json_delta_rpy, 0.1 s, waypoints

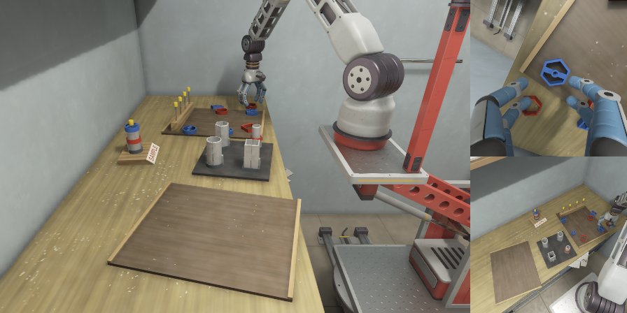R 587 -491 63, 0 0 -100, 84 55 0, 63, tips 18 -40 146, 18 39 146, -18 38 146, -18 -38 147. Base. Camera 672 915 531, -1 -88 -48, -100 0 1

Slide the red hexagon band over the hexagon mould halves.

{"arm": {"position": {"x": -2.7, "y": -76.1, "z": -21.8}, "rotation": {"roll": 0.0, "pitch": 0.0, "yaw": 0.4}, "grip": 0.49, "thumb": {"thumb_x": 0.0, "thumb_y": 0.2, "thumb_z": 0.0}, "index": {"index_x": 0.0, "index_y": 0.1, "index_z": 0.0}, "middle": {"middle_x": 0.0, "middle_y": -1.1, "middle_z": -0.1}, "ring": {"ring_x": 0.0, "ring_y": 1.1, "ring_z": -0.4}}, "base": {"forward": 0.0, "left": -0.6, "turn_left": 0.0}}
